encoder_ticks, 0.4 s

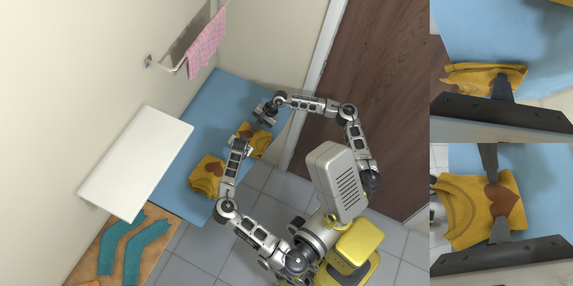R joints 100 41 -103 72 -56 61 -85, 582 -163 29, 18 54 -82, 92 21 34, 0. L joints 98 13 -98 74 -83 54 -19, 561 -66 28, 29 -45 -84, 95 22 21, 0. Torso joints 227. Base. Camera 14 638 1554, 36 -35 -86, -70 -72 0
3182,2513,881,2870,1409,2744,1080,0,3166,2192,930,2890,1109,2660,1831,0,227,0,0,2048

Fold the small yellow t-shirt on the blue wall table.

3196,2536,867,2930,1386,2712,1143,0,3162,2207,938,2903,1120,2665,1795,0,227,0,0,2048
